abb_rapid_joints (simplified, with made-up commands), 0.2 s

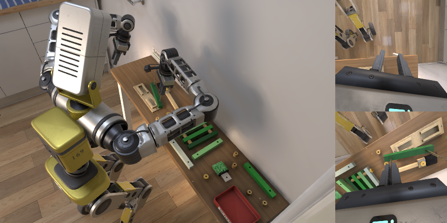R joints 99 23 -88 94 -74 90 -76, 416 -29 152, -10 11 -99, 52 85 4, 5. L joints 124 44 -117 97 120 -109 16, 380 267 202, -36 22 -91, 52 85 0, 34. Torso joints 335. Base. Camera -201 -595 973, 50 43 -76, 67 -74 2
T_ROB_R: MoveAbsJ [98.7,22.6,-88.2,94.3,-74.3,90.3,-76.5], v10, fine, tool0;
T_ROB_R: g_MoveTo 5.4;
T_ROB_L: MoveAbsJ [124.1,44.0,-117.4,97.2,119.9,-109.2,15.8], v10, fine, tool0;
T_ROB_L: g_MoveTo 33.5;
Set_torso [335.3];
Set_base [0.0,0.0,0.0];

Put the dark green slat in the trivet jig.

T_ROB_R: MoveAbsJ [97.1,12.7,-88.9,83.2,-74.2,89.9,-88.8], v300, fine, tool0;
T_ROB_R: g_MoveTo 0.0;
T_ROB_L: MoveAbsJ [124.2,43.9,-117.3,97.2,120.1,-109.4,15.8], v10, fine, tool0;
Set_torso [334.0];
Set_base [-0.1,0.0,0.0];
